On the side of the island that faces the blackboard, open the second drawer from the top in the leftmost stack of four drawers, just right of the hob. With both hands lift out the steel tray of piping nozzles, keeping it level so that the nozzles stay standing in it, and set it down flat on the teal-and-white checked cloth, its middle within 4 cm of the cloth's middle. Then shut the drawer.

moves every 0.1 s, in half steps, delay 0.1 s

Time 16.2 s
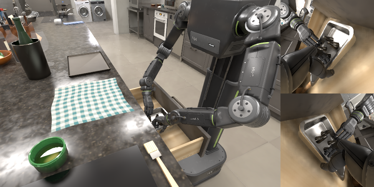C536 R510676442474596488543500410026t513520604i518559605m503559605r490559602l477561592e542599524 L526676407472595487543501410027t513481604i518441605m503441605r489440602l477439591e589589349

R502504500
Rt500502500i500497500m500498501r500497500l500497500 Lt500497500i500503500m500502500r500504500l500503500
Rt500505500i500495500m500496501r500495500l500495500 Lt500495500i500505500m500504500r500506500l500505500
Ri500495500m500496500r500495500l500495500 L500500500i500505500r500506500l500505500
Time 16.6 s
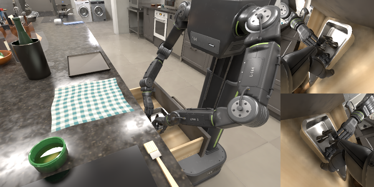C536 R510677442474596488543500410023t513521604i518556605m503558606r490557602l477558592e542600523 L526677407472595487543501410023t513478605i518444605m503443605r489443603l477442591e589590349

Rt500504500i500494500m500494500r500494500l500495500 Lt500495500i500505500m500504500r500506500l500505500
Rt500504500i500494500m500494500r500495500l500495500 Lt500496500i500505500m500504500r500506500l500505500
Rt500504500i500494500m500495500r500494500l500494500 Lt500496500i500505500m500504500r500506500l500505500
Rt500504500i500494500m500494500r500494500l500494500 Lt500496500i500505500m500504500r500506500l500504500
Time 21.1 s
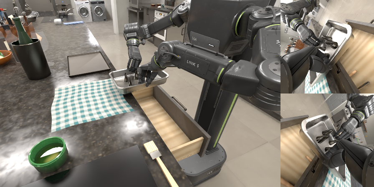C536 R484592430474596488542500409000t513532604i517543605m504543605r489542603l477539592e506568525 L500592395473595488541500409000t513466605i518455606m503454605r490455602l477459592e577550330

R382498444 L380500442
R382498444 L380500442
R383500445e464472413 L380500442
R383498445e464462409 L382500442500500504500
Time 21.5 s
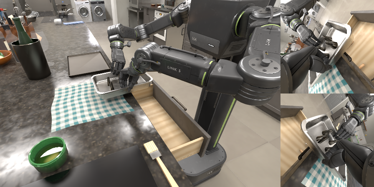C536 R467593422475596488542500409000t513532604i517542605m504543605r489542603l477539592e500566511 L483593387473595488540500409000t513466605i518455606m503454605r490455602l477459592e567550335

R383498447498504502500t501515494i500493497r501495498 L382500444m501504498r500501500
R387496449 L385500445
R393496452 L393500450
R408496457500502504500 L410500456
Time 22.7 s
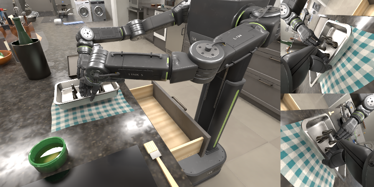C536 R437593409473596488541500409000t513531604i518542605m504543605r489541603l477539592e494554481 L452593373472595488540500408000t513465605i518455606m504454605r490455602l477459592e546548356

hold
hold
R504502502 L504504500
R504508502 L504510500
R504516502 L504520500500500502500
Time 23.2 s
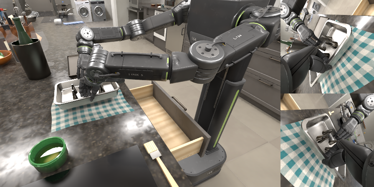C536 R437594409473596488541500409000t513532604i518543606m503543605r489542603l477539592e494555481 L452594373472595488540500408000t513466605i518455606m504454605r490455602l477459592e546549356

R504522502500502502500 L506526501
R504524502 L506526501
R504522502t500512496i499495498m500499500r501496498 L504522500t501490496i499509497m500503498
R504514502500500502500t500504499i500498500m500499500r500499499 L504514500t500497499i500503499m500501499r500501500
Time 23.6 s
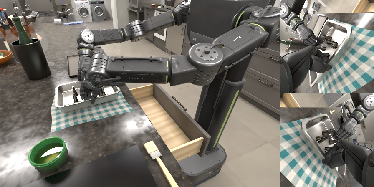C536 R437598409473596488540500408000t513532604i518543606m503543605r489542603l477539592e494556481 L452598373471595488540500408000t513466605i518455606m504454605r490455602l477459592e546551357

R504508502t500499500i500501500m500501500r500501500 L504508500t500501500i500499500m500499500r500499500l500499500
Rt500499500r500501500l500502500 L506502501t500501500i500499500m500499500r500498500l500498500
Rt500498500i500502501m500502500r500502500l500503500 Lt500502500i500498500m500498500r500498500l500497500
Rt500498500m500503500r500502500 L506498503500500502500t500502500i500498500m500497500r500497500l500497500
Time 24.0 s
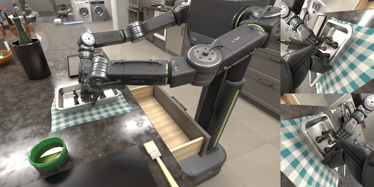C536 R437599409472595488540500408002t513530605i519545606m503545605r489543603l477540592e495557481 L452600373471595487540500408002t513467605i518453606m504453605r490453603l477458592e546552357

Rt500495500i500507500m500507500r500507500l500506500 Lt500506500i500494499m500494500r500494500l500495500
Rt500491500i499515500m500511500r501511499l500514501 Lt500510500i500490499m500490500r500492499l499487500
Rt500493500i499513500l499513500 Li500492499m500493500r500492500l499489500
Rt500496500i499507499r500508499l500508500 Ll500492500
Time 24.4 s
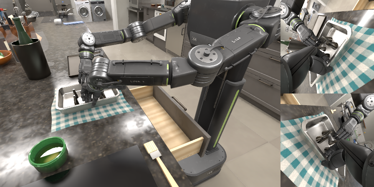C536 R437599409472595488540500408017t513524605i518554606m503553605r489551602l477550593e495557481 L452600373470595487540500408016t512474605i518446605m504445605r490447602l477449592e546552357

Ri500500499m501502500r500504500l500505499 Li500499500l501494500
Rl500504500 Lr500499500
R506496503 L506496501l500497500
Rl500502500
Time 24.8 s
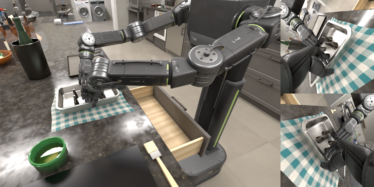C536 R437599409472595488540500408023t513521605i518557606m504556605r490557602l477558592e495557481 L452600373470595487540500408022t513478605i518443605m504443605r490443602l477441592e546552357

hold
hold
L504498502
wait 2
R504498504 L504498498
R501496506 L506496497
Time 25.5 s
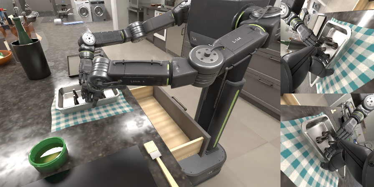C536 R437599409472595488540500408023t513521605i518557606m504556605r490557602l477559592e495557482 L452599373470595487540500408022t513478605i518443605m504443605r490443602l477441592e546552357

R503488508 L508486497
R505474507 L512474499
R511452507 L516450502e509474477
R519434512 L526434501t500496500i500502500m500502500r500503500l500503500
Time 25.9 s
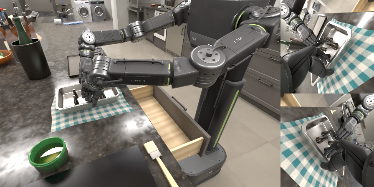C536 R437596410472595488540500408023t513521605i518557606m504556605r490557602l477559592e494557483 L453596373470595487540500408022t513478605i518443605m504443605r490443602l477441592e548551354

R531428528e490482555 L553436498498500504500t500494500i500505500m500504500r500505500l500505500
R547434546e491484583 L582450491495498506500t500494500r500505500l500505500
R563450564e496492606 L612474485495498509500t500494500i500505500m500504500r500506500l500505500
R576466575e505502615 L635492479495498511500t500495500i500505500m500504500r500506500l500505500
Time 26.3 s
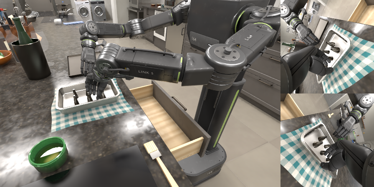C536 R443586416471595488540501408023t513521605i518557606m504556605r490557602l477559592e493554495 L463588372467593485541499409012t513472605i518448605m504447605r490448602l477446592e558547342

R583476584 L647504478494498513500t500495500i500505500m500504500r500506500l500505500
R585480586 L652510477494498513500t500495500i500505500m500504500r500506500l500505500
R585480588 L652512477492498513500t500494500i500505500m500504500r500506500l500505500
R585482588 L652514477493498511500i500505500m500504500l500505500
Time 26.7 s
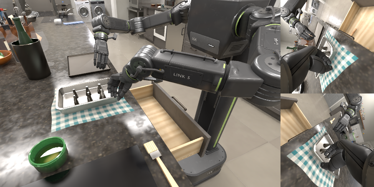C536 R457581430471595488540501408023t513521605i518557606m504556605r490557602l477559592e496556514 L488589367459589480542499409000t513465605i518454606m504453605r489456603l477453592e580548328

R581482584 L654514477493498511500i500505499m500504500l500504500
R574484577 L651518479492498513500i500504499m500504500
R560488561 L651524481492498515500t500496499m499500500
R541492545 L649534485490498517500t501493498i499503499
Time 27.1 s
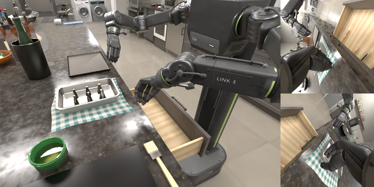C536 R467579440471595488540501408023t513521605i518557606m504556605r490557602l477559592e502554529 L509591363453585476544499410000t512465605i518456606m504456605r490458602l477456592e605546322

R525496527 L646544490488498521500m500499500
L642552494487496523500t501494498i499504499
L625552502488498521500
L606550506490498519500
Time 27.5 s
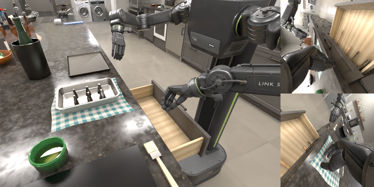C536 R470579443472595488540500408023t513521605i518557606m504556605r490557602l477559592e504554533 L532599360443576469546498411000t512463605i517456606m504455605r490458602l477456592e628540323

L591548510490498517500
L583548511490498517500
L581548515490500517500
L579546517492500517500
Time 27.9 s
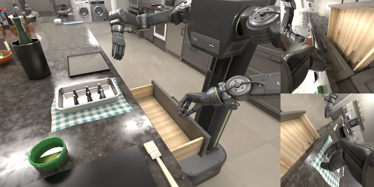C536 R470579443472595488540500408023t513521605i518557606m504556605r490557602l477559592e504554533 L545607361437568464548498412000t512463605i517456606m504455605r490458602l477456592e637535326

L580550521492500517500t501496498
L593558529490498519500
L606568538487498523500
L615570549487498525500
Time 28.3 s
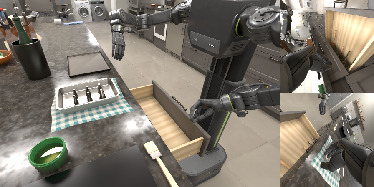C536 R470579443472595488540500408023t513521605i518557606m504556605r490557602l477559592e504554533 L560616365431559458550497413000t512464604i517456606m504455605r490458602l477456592e640535327

L616570559489500525500i500503499
L617570568489500525500
L615572569489498523500
L613576571490498521500i500503499e472618517
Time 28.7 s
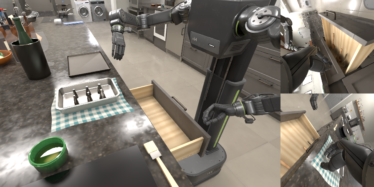C536 R470579443472595488540500408023t513521605i518557606m504556605r490557602l477559592e503554533 L575626373425548455551499414000t512464604i518456606m504455605r490458602l477456592e636546326

L603580570490498519500e488626535
L585590568492496515500e506626551
L561598561495496511500e517618564
L536606554e524606571
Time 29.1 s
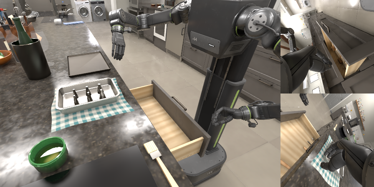C536 R470579443472595488540500408023t513521605i518557606m504556605r490557602l477559592e504554533 L590640383421538453551501414000t512463604i518456606m504455605r490458602l477456592e635566333

L513608544498498502500e526590571
L492604533e517576564
L476588519
L460558501
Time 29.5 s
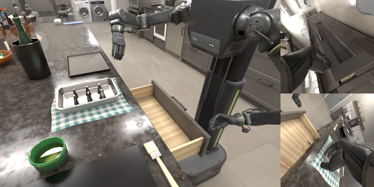C536 R470579444472595488540500408023t513521605i518557606m504556605r490557602l477559592e503554533 L589658389420537452552501415000t512463604i518456606m504455605r490458602l477456592e638580344

L445532486
L431514472
L417504464
L402500455
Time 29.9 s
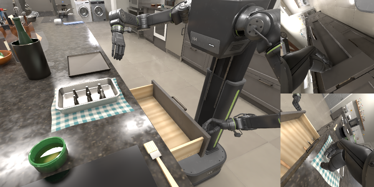C536 R471579444472595488540500408023t513521605i518557606m504556605r490557602l477559592e503554532 L579660386421537452552500415000t512463604i518456606m504456605r490462600l477456592e635582344

L382498444
L370498439
L366498437
L366498437
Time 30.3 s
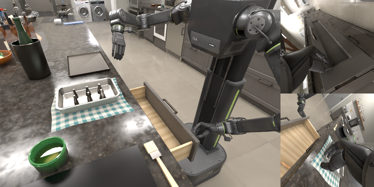C536 R470579444472595488540500408023t513521605i518557606m504556605r490557602l477559592e503554532 L559661377421537452552500415000t512463604i518456606m504456605r490462601l477456592e628581341

L366496437
L366496439
L366496439e433504490
L366496439
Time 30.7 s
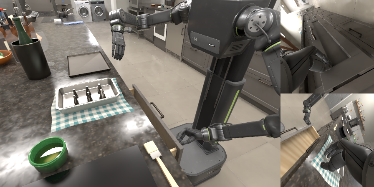C536 R470579444472595488540500408023t513521605i518557606m504556605r490557602l477559592e503554533 L539661368421537452552500415000t512463604i518456606m504456605r490462600l477456592e620582340

L368496439
L372496441
L383496445
L402494455
